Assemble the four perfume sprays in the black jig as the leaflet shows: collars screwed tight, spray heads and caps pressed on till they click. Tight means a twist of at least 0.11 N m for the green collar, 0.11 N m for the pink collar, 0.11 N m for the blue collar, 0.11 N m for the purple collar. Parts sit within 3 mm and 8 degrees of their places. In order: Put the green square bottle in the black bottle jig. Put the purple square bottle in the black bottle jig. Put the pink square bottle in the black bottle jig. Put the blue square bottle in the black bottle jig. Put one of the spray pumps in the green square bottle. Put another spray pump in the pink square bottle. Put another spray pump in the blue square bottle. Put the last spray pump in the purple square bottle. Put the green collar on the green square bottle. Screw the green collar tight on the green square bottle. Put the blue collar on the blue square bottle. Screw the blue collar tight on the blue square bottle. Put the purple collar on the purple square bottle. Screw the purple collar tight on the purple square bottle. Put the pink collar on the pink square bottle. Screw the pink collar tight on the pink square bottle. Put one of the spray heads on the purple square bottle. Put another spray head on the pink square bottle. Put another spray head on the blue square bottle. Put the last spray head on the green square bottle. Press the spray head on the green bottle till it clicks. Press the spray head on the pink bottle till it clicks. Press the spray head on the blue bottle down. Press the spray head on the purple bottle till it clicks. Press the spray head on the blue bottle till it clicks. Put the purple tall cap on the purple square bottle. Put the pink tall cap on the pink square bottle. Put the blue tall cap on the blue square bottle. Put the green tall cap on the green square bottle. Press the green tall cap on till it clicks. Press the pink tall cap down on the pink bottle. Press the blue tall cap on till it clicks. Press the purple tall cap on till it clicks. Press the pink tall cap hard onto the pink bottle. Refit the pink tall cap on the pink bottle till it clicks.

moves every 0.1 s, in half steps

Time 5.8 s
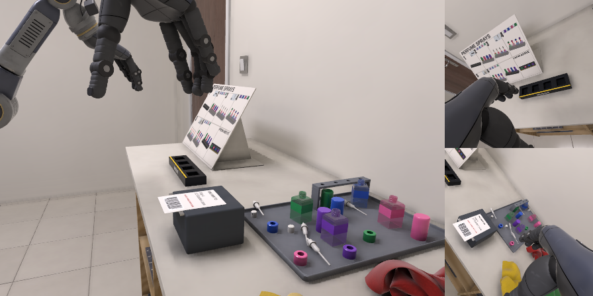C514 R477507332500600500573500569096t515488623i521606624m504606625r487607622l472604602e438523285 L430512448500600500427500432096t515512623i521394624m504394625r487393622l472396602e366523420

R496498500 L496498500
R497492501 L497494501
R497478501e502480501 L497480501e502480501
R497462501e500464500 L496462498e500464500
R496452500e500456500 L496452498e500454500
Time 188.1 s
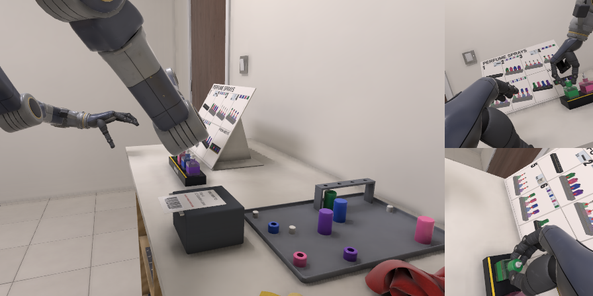C514 R462561497499600500541500591013t514533624i524561625m506561625r490542556l478542551e475531400 L408559523573566484433566468096t515512623i521394624m504394625r487393622l472396602e360531452

R499500502501610498500t503515495r500502499
R500502500499610497500
R500502500498610499500r500501500
R501500498498596499500
R501500498497576501500t504516495
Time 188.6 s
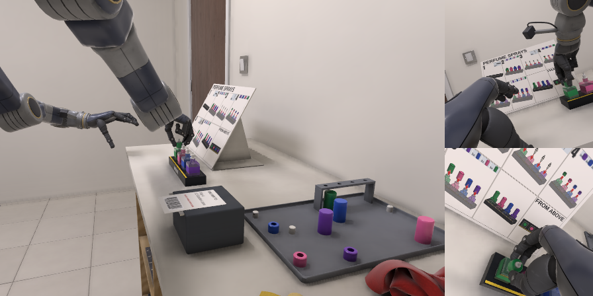C514 R462561498500600501599500516013t514532624i524561625m506561624r490543556l478542551e460520418 L407559523573566484433566468096t515512623i521394624m504394625r487393622l472396602e360530452

R500502496497548501500
R500502496498520499500
hold
R500500496
R500500496499500502500
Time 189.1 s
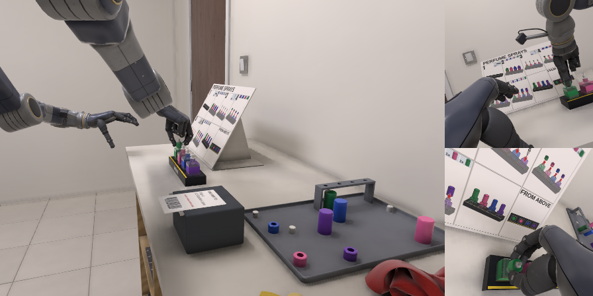C514 R462561498501600500600499494013t515532624i524561625m506561624r490543556l478542551e455515423 L408559523573566484433566468096t515512623i521394624m504394625r487393622l472396602e360530452

hold
hold
Rt502508498i499496499m500496499
Rt499500500i500499500m500499500
Rt500499500i500502500m500502500
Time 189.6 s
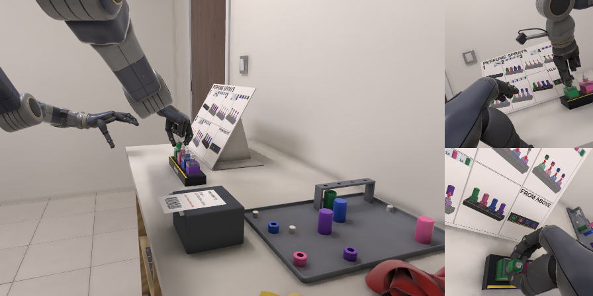C514 R462561498500600500600500494016t514531624i524562625m506561625r490543556l478542551e455515423 L407559523573566484433566468096t515512623i521394624m504394625r487393622l472396602e360530452

R501500498t500498500i500503500m500503500
Rt501497500i500504500m500504500
Rt501496500i500505500m500505500r500499502l500499501
Rr500500504l500500503
Rt500498500r500499504l500499504
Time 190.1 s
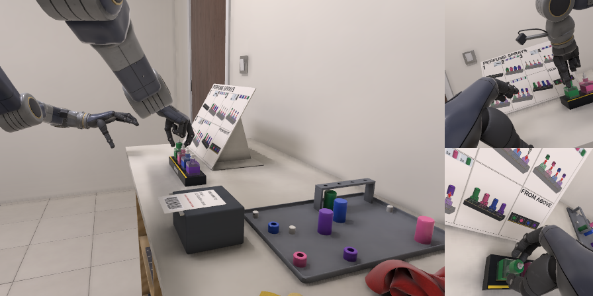C514 R462561498500600500600500494025t515527624i524567625m506567625r490543558l478541552e455515423 L408559524573566484433566467096t515512623i521394624m504394625r487393622l472396602e360530452

Rr500497504l501497504
Rt500499500r500497504l501498505
R502500496500488500500r500499505
R500500496500466500500e529522479
R500498496500440500500r500500502l500500501
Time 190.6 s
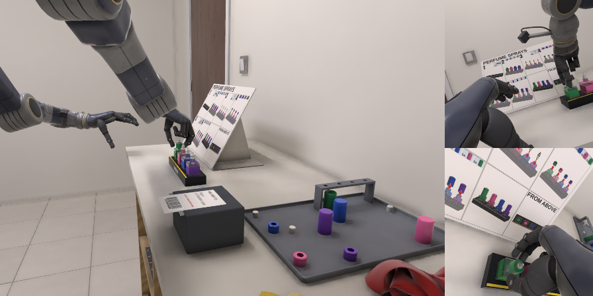C514 R462561498500600500599500512027t515526624i524568625m506568625r490540565l479539559e458518421 L407559524573566484433566467096t515512623i521394624m504394625r487393622l472396602e360530452

R500498496500414500500r500500501l500500501
R503498495500398500500
R501498494500392500500
R500498496502392501500e558530433
R499498497502392501500
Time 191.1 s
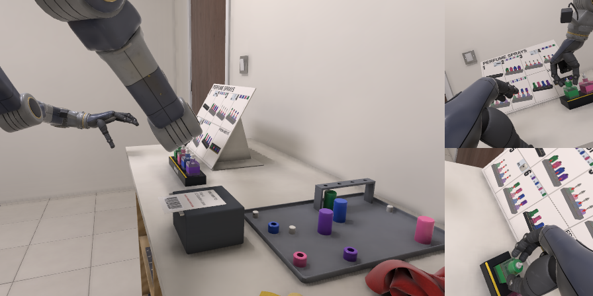C514 R462561497500600500547500588027t515526624i524568625m506568625r490540566l478539560e473530403 L408559523573566484433566468096t515512623i521394624m504394625r487393622l472396602e360530452

R502498496500394500500
R504498497500398500500
R503500499500402500500
R503498499501402503500
R504498497499402502500
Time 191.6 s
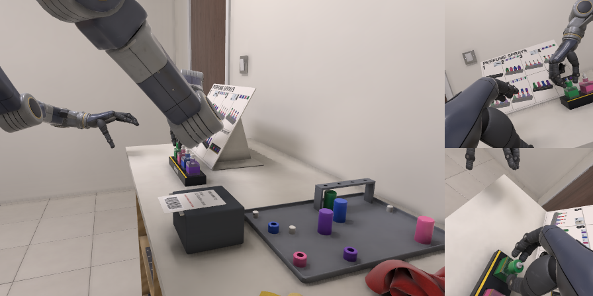C514 R462561497501600500455500590027t515526624i524568625m506568625r490540566l478539560e484527399 L408559523573566484433566468096t515512623i521394624m504394625r487393622l472396602e360531452

R505498498499400502500
R503498499499402502500
R500496500499418502500
R498496499499438502500t500503500i500496500m500497500
R498496499502466501500t500504500i500495500m500496500
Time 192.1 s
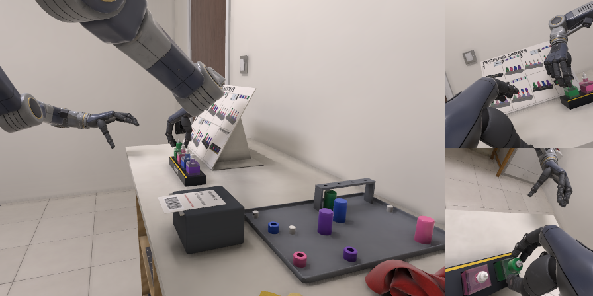C514 R463561498501600500408501539026t515526624i524567625m506567625r490540566l478539560e484512414 L408559524573566484433566467096t515512623i521394624m504394625r487393622l472396602e360531452

R499498497t500504500i500495500
Rt500504500i500496500m500496500
Rt500503500m500496500
Rt500499500i499499500m500501500
Rt502515495i498492497m500495497r500500499l500500499
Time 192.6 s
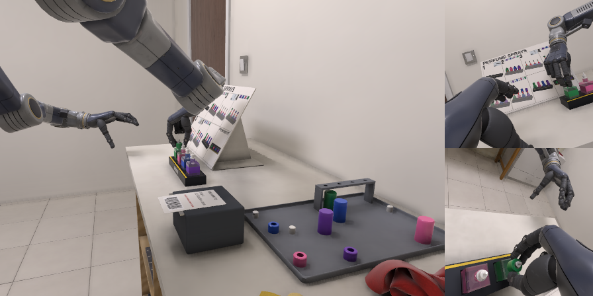C514 R463561498500600501406500535018t515530624i524563626m506563625r490540566l478539560e484511415 L408559523573566484433566468096t515512623i521394624m504394625r487393622l472396602e360531452

Rt503528488i497485494m499489494r500500497l501500497
Rt504532486i497482493m499486494
Rr500500497l501501497
R500498496500504500500i497481493m500486494r500500497l501500498
R500498496500522500500t505528487i498482493m500487494r500500497l500500498
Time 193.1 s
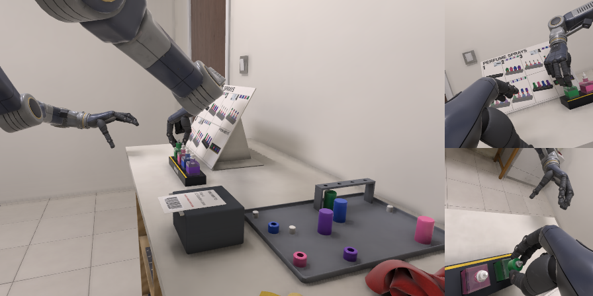C514 R463561498500600500408500538013t514534623i523562625m506561624r490540561l479540555e484511415 L408559523573566484433566467096t515512623i521394624m504394625r487393622l472396602e360531452

R500498496498546499500t504526489i498483494m500488495r500500497l500500498e518530462
R500500496498572499500t504523491i498485495m500490496r500500497l500500498
R497500496500592500500t503519493i497487495m500492496l500501498e500560436
R497500496502600501500t503516494i497489496m500493497r500501498l500501498e475564444
R496500498502600501500t503514496i497490497m500494498
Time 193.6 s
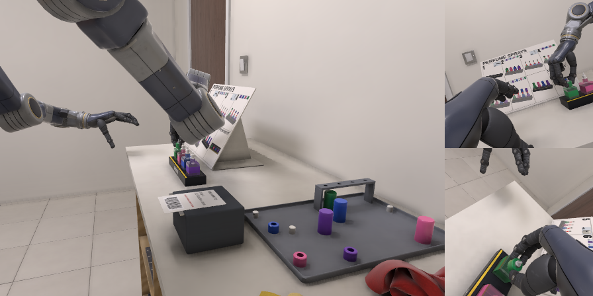C514 R463561497500600500451500587013t514533623i524561625m506561624r490540558l479540552e485525400 L408559523573566484433566468096t515512623i521394624m504394625r487393622l472396602e360530452

R496500498500598500500t503514496m500495498l500501499
R496498500500598500500t503515495m500494498r499501499l500501499
R498500499501600498500t504516495
R498500499501604498500t504515495m500495498r500501499
R498500499500608500500
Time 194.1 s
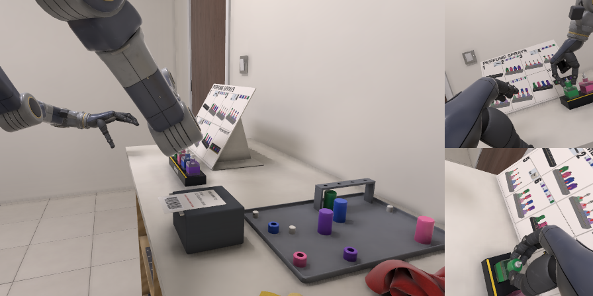C514 R462561497499600501550500587014t514532624i524562626m506561624r490542556l478542551e474531400 L408559523573566484433566468096t515512623i521394624m504394625r487393622l472396602e360530452

R499500502498610499500e452470570
R499500502498610499500t503516495i498489496m500494498r499502499
R500500500498610499500
R499500497498596499500t503517494
R499500497498574499500
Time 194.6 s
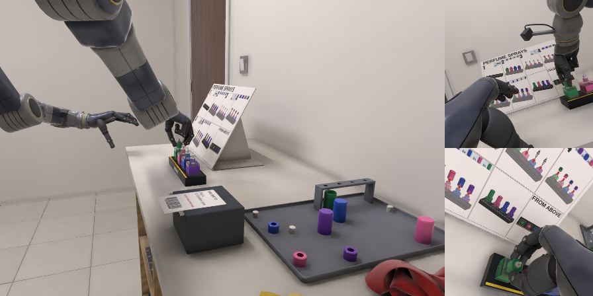C514 R462561498500600501600500510014t514532624i523561625m506560624r489543556l478542551e459521418 L407559523573566484433566467096t515512623i521394624m504394625r487393622l472396602e360530452

R499502497498548499500
R500500496498522499500
R500500496
hold
hold
Rt503509498i499495499m500497499
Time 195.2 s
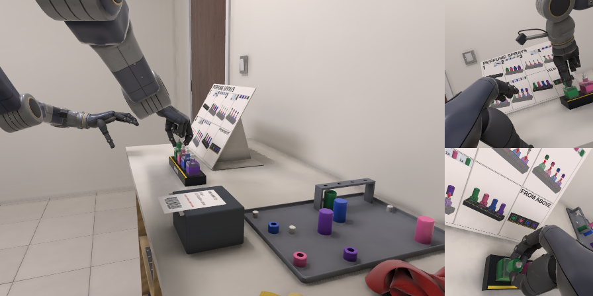C514 R462561498501600500600499494013t513532623i523561625m506561624r489543556l478542551e454516423 L408559523573566484433566468096t515512623i521394624m504394625r487393622l472396602e360531452

Rt500499500i500499500m500499500
Rt500498500i500501500m500501500
Rt500498500i500503500m500503500
Rt500497500i500504500m500505500
Ri500504500
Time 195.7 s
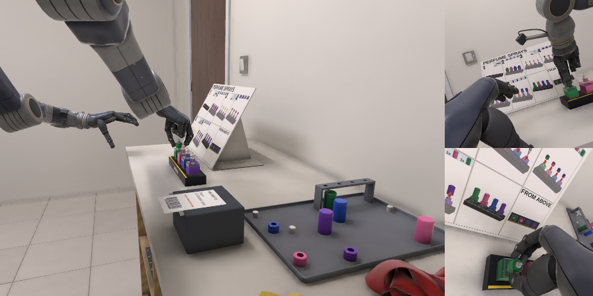C514 R462561498501600500600499494019t512529624i524564626m506563624r489543556l478542551e454516423 L408559523573566484433566467096t515512623i521394624m504394625r487393622l472396602e360531452

hold
Rt501499500i500502500m500502500r500499502l500499501
Rt502499500r500498504l500498504
Rt502498501i500501500m500502501r501497505l501497504
R501498498500490500500r500499506l501499505
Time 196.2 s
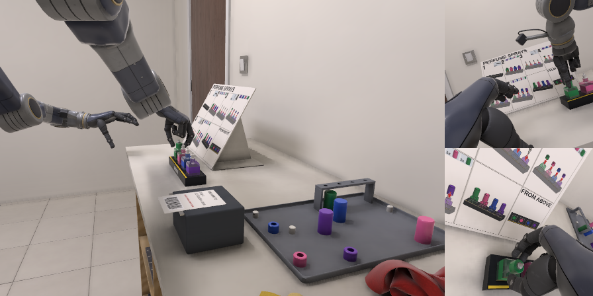C514 R462561498501600500600499495027t514526624i524568626m506568625r490541560l478539555e454516423 L407559523573566484433566467096t515512623i521394624m504394625r487393622l472396602e360531452

R500498496500472500500r500500504
R500498496500448500500r500501503l500501503
R502498496500426500500r500500502l500500502e552544448
R502498496500414500500r500500502
R501498494499410502500
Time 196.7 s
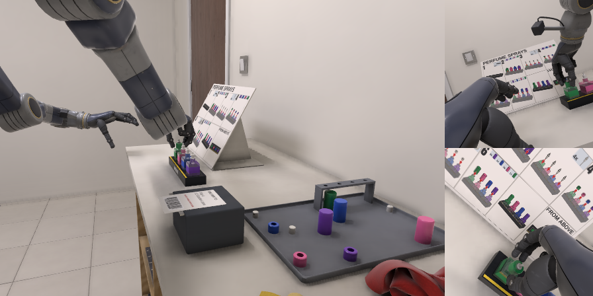C514 R462561498501600500589499546028t514525625i524568626m506568625r490541565l478539559e464525412 L408559523573566484433566468096t515512623i521394624m504394625r487393622l472396602e360530452

R500498496500420500500r500499501l501500501
R500498496502438501500r500499501
R499500497502462501500t501506500i500494500m500495500
R501500498500484500500
R501500498500496500500t500506500i500494500m500494500
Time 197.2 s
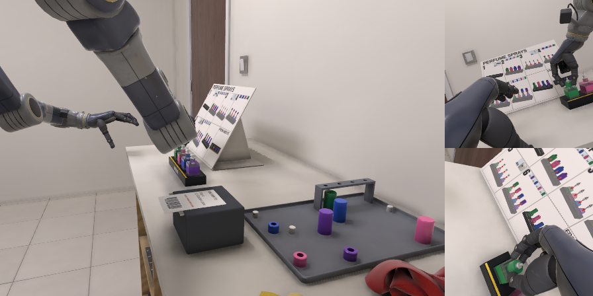C514 R462561498500600500557500582018t515530625i524563626m506564626r490540566l479539560e471531403 L408559523573566484433566467096t515512623i521394624m504394625r487393622l472396602e360530452

Rt500505499i500497499m500497499
Rt501515495i499493497m500493497r500500498l500500498
Rt503524491i498489496m500490495r500500497
Rt502520493i498491497r500500497l501500497
Rt501516495i499492498r500500497
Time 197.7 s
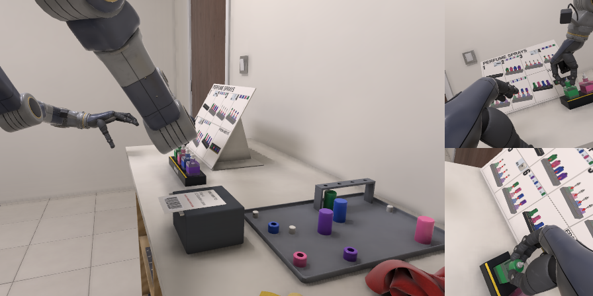C514 R462561498500600500557500582013t515533624i523560625m506563625r490540563l479539557e471531402 L408559523573566484433566468096t515512623i521394624m504394625r487393622l472396602e360530452

R499498497500512500500t501512496i499494498m499492497r500500497l501500498
R499500497500534500500r500500497l500500498
R501500498500550500500t501511497i499495499m500493498r500500497l500500498e482482534
R501500498500554500500i499496499m500494498l500500498
R501502498500556500500t503511497r500501497l500501498
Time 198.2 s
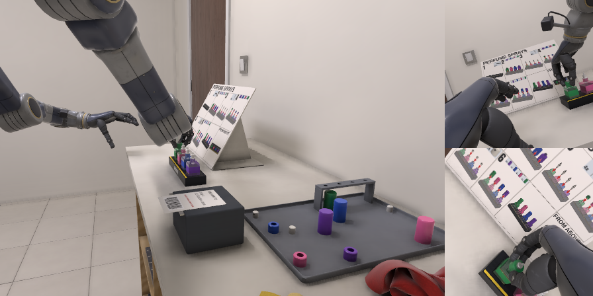C514 R462562498500600500583500556014t513532624i524559625m506563625r490540559l479539554e467528408 L407559523573566484433566467096t515512623i521394624m504394625r487393622l472396602e360530452

R501502498500556500500t504510497i499497499l500501498
R501502498500554500500l500501498
R503500499500554500500r500501499
R502500496500542500500t507512497l500501499
R502500496500522500500t507513496i499497499m500493497r499501499
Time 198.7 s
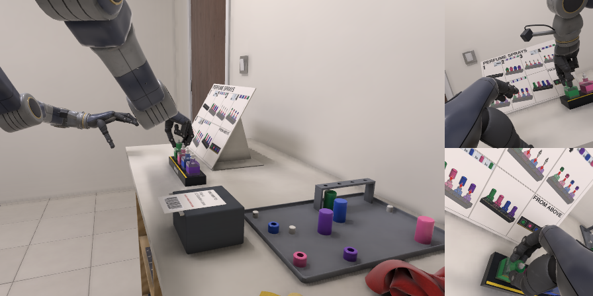C514 R462562498500600501599500515013t514533624i523558625m506564625r490541557l478541551e459521418 L407559524573566484433566467096t515512623i521394624m504394625r487393622l472396602e360530452

Rt505513496m500492496r499501499
Rm500491496r500502499
Rt504514496i499497499
R502498496t502507498i500498499m499495498r500501500
R502496496t499500500i501500500m499500500r500499500
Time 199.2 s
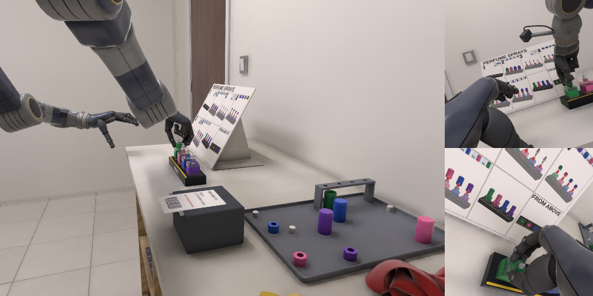C514 R462562498500600500599500514013t514532624i524558624m506564625r490543556l478541551e458520419 L407559523573566484433566467096t515512623i521394624m504394625r487393622l472396602e360530452

R502494496t500498500i500502500m500502500
Rt501498500i500503500m500503500
R501478498500498500500t501497500i500505500m500504500
R499448497500494500500t501496500i500507501r500499502l500499501
R511442479502486501500i500506501m500501500r500498506l501497503
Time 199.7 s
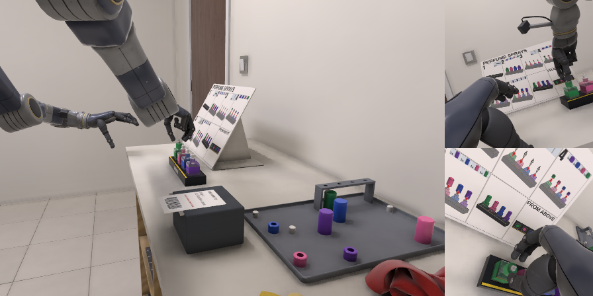C514 R462554498500600501598500518024t515528624i524565625m506569625r490541557l478541552e459520419 L408559524573566484433566467096t515512623i521394624m504394625r487393622l472396602e360530452

R532462444502476501500t501497500i500504501r500500505l501498505e551538450
R547482414502468501500t500498500i500503500r500499503l500499503e562560417
R555490396504460502500r500500502l500500502e556570389
R560494387504452502500r500500502l500500502
R562496383504446502500r500500502
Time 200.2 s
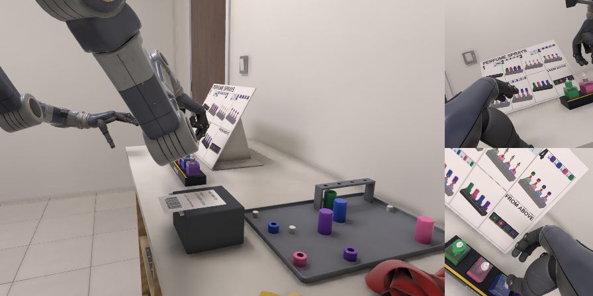C514 R474550476498600503588500547028t515525624i524568625m506568625r490540563l478539556e472535395 L408559523573566484433566468096t515512623i521394624m504394625r487393622l472396602e360530452

R561496385504442502500t500499500i500501500m500501500r500500502l501500502
R561496385503438504500r500500502
R561496385503436504500r500500502l500500502
R562496386503434504500
R564498387501432503500t500499500m500501500
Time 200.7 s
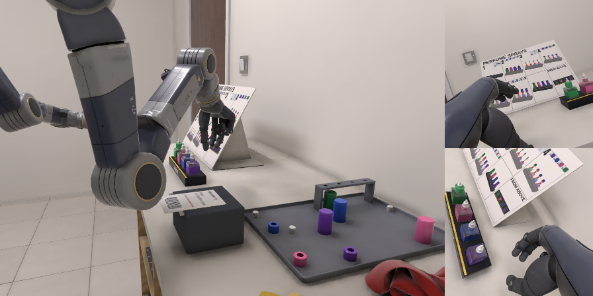C514 R492550442492600504542500591030t515525624i524569625m506569625r490540566l479539559e460546363 L408559523573566484433567468096t515512623i521394624m504394625r487393622l472396602e360530452

R564498387501432503500
R564500387500432504500
R564500387500432504500
R561500388499436506500e575480478
R556500398497444505500e577474470
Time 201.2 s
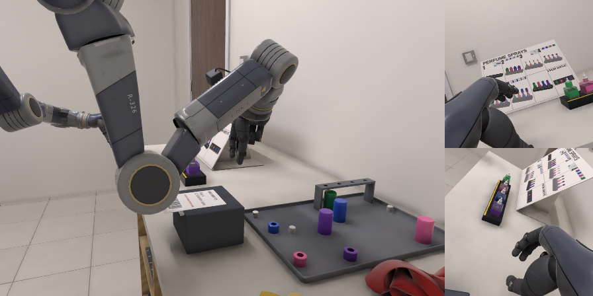C514 R509550413487599499483499599031t515524624i524569625m506570625r490540566l478539559e468544358 L408559523573566484433566468096t515512623i521394624m504394625r487393622l472396602e360530452

R552500410496450503500e580464443
R551504407496452503500e582448410
R555510396495454504500e577434392
R549528404495460504500e555440416
R536552427496468503500e528464456
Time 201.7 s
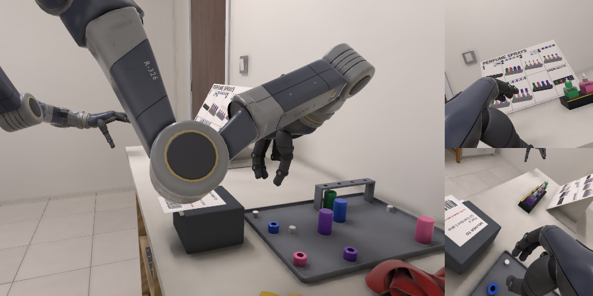C514 R522553390486599492447500585031t515524624i524569625m506570625r490540566l478539559e486531337 L408559523573566484433566468096t515512623i521394624m504394625r487393622l472396602e360530452

R521562457499476502500
R509556482499484502500
R501538494498492499500
hold
hold
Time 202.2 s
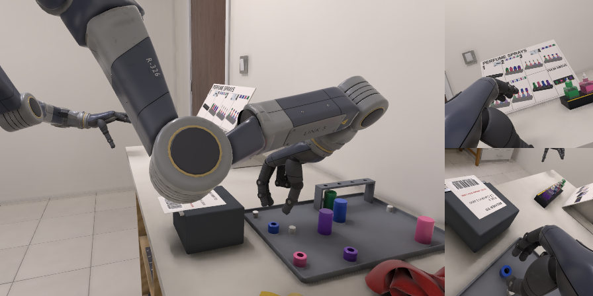C514 R525565384487598489437500577031t515524624i524569625m506570625r490540566l478539559e487530335 L408559523573566484433566468096t515512623i521394624m504394625r487393622l472396602e360530452

R498498499
hold
hold
R496500503
hold
hold
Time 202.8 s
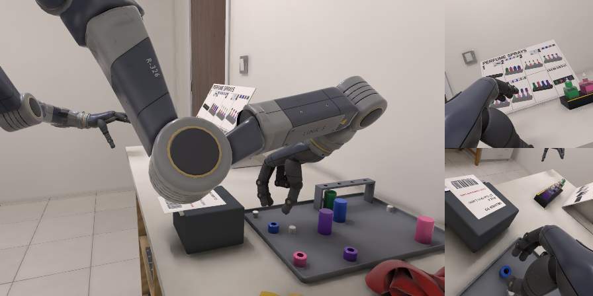C514 R525565384487599489437500577031t515524624i524569625m506570625r490540566l478539559e487530336 L408559523573566484433566468096t515512623i521394624m504394625r487393622l472396602e360530452

hold
R498498499
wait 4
R497498496
hold
hold
hold
R496514498
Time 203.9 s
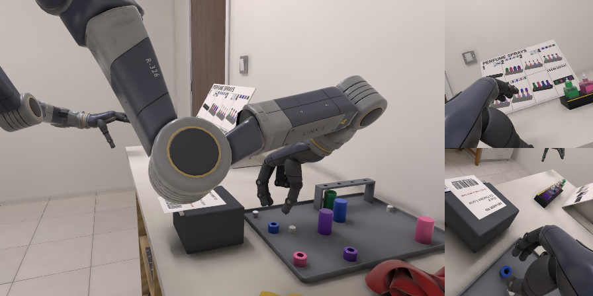C514 R525565384487599489437500577031t515524624i524569625m506570625r490540566l478539559e487530336 L408559523573566484433566468096t515512623i521394624m504394625r487393622l472396602e360530452

R496530495500498500500
R496538495
R496538495
R496532498
R496522498
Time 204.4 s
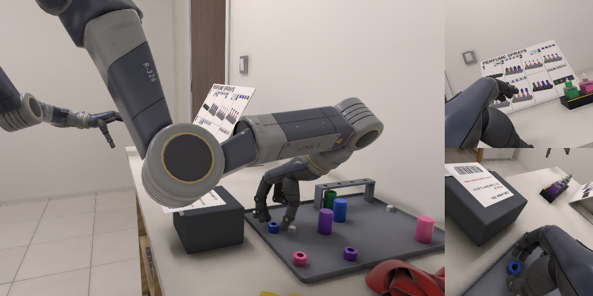C514 R524573383486598489436500577031t515524624i524569625m506570625r490540566l478539559e484532337 L408559523573566484433566468096t515512623i521394624m504394625r487393622l472396602e360530452

R498510499
hold
hold
Rt500504500i500497500m500496500
Ri500496500m500495500
Rt500504500i500496500m500495500
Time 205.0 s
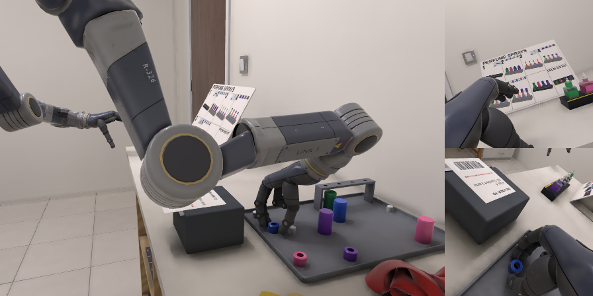C514 R524576383487599489436500577025t515527624i524567625m506567625r490540566l478539559e484533337 L408559523573566484433566468096t515512623i521394624m504394625r487393622l472396602e360530452

Rt500504500i500496500m500495500
Ri500496500m500495500
Rt500503500i500496500
Rt500503500m500499500
Rt501511497i499496498m500495497r500500499l500500499
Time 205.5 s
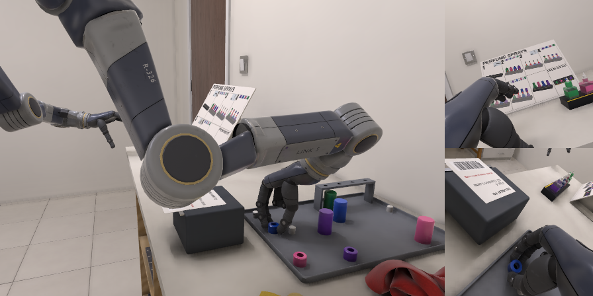C514 R524576383487599489436500577017t515530624i524562625m506562626r490540566l478539559e484533337 L408559523573566484433566468096t515512623i521394624m504394625r487393622l472396602e360530452

Rt502519494i498492497m500491496r500500497l501500497
Rt502521492i498491497m499489495
Rt502519493r500500497l501501497
Rt501518494r500500497l501501497
Rt501516495i499490497
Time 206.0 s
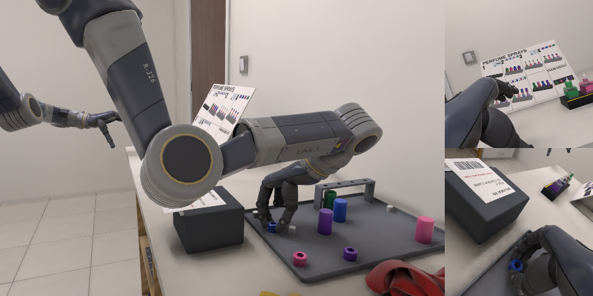C514 R524576383487599489436500577013t516533623i523562625m505561625r491540562l479540555e484533337 L408559523573566484433566468096t515512623i521394624m504394625r487393622l472396602e360530452

Rm500490496r499500497l500500498
Rt500515495i499492497m501491496l500500498
Rt500514495i499493498m501492497r500501497
Rt500513496i499494498m500493497l500501498
R497494501t501512496i499495498r500501498
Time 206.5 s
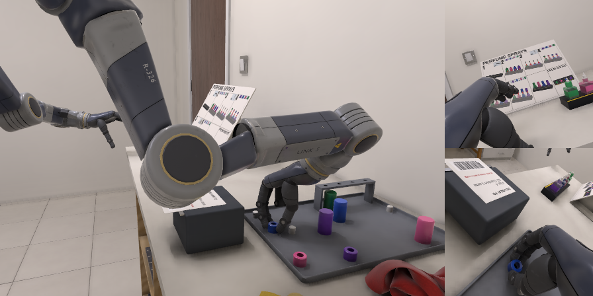C514 R524576383487599489436500577014t515532624i524560625m507561625r490541558l479540552e484533337 L408559523573566484433566468096t515512623i521394624m504394625r487393622l472396602e360530452

R494472508m499493497r499501499
R488448519500496500500r499501499l500501499
R474436541500486500500t501513496r500501499e522488505
R459434564500476500500t501515495i498493498m500492497r500502499e539474503
R448442581500468500500t501516495e558456501
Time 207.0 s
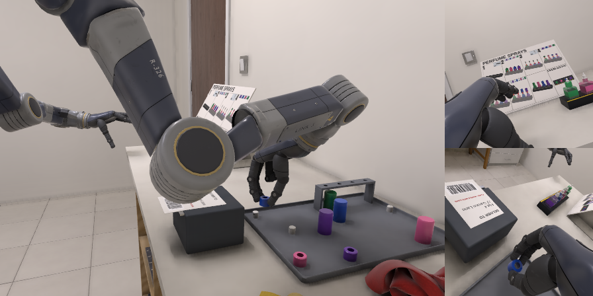C514 R519563392488599488429500570014t515532624i524561625m506561625r490543556l478542551e489530337 L408559523573566484433566468096t515512623i521394624m504394625r487393622l472396602e360530452

R441452591500462500500t502519494i498492498m500490496e574440510
R438460596502458501500t502521493i499490497m500489495e586428530
R437466598501454503500t502521492e587422555
R437472598501452503500t501519493e572438587
R438478601502450501500t501517494i498492497m499490495e549458614
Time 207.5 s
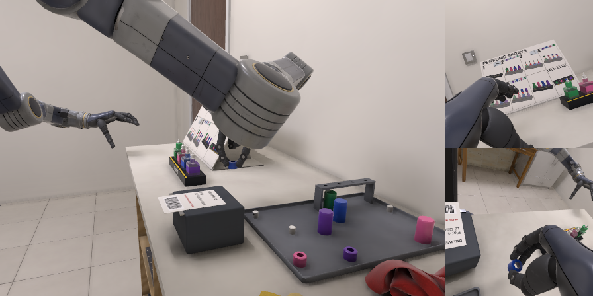C514 R503552418494598483407500536013t515533624i524560625m507561625r490543556l478542551e509512349 L408559523573567484433566468096t515512623i521394624m504394625r487393622l472396602e360530452

R437484602502450501500t501516495m499490496e529470630
R435488602503450499500t501515495i498493497m499491496e511470637
R436494600503452499500t501514496i499494498e496470640
R436498600502454501500e479468643
R437498598500458500500t501515495e462468641
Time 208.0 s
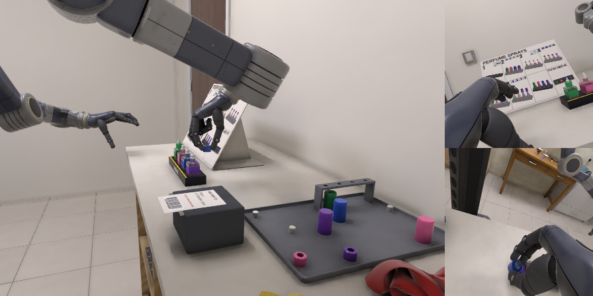C514 R487550446501598482400499490013t515532624i524560625m505561625r490543556l478542551e511504386 L408559523573567484433566468096t515512623i521394624m504394625r487393622l472396602e360530452

R439498594501462498500e448466633
R445500584503470499500e442468614
R453504572503478499500
R465510554503484499500
R477512535502490501500
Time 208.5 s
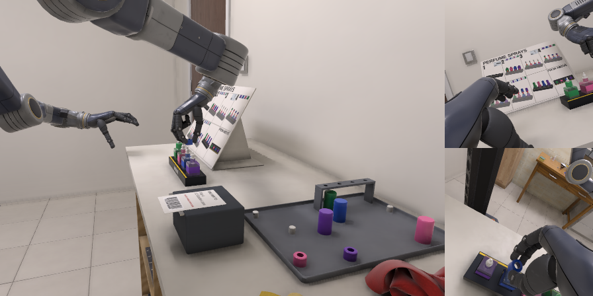C514 R474551467506598483406500466013t515532624i524561625m505561625r490543556l478542551e496496414 L408559523573566484433566467096t515512623i521394624m504394625r487393622l472396602e360531452

R489508517
hold
R499500497501500498500
R500498496
hold
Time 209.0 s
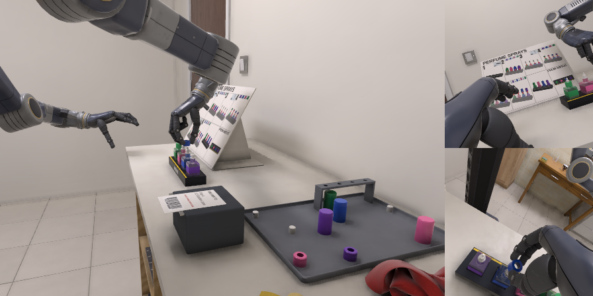C514 R472552470506598484407500463013t515532624i524561625m505561625r490543556l478542551e493496417 L408559523573566484433566468096t515512623i521394624m504394625r487393622l472396602e360531452

R504500497499500502500
R504502497496500503500
R501504498
R501506498
R500510496
